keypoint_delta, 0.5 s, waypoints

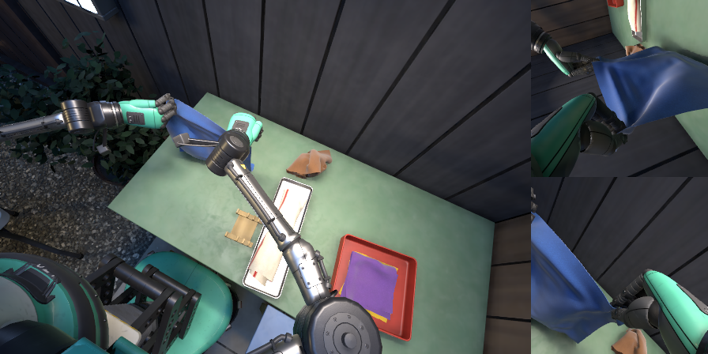R -37 553 381, 5 97 25, 19 -25 95, 0, tips 14 43 125, 24 51 126, 3 52 127, -12 47 122, -27 49 109. L -249 560 483, 34 42 84, -93 0 38, 0, tips 13 -41 124, 21 -49 125, 3 -49 126, -13 -47 122, -28 -49 109. Base. Camera 1560, 5 90 43, 100 -5 0

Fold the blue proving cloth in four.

R482533463501500500501500500t504524490i496487494m502491495r500500500l500500500 L483527466498509496498509496t504478491i499512496m501508496r500499500l500500500 B500500500
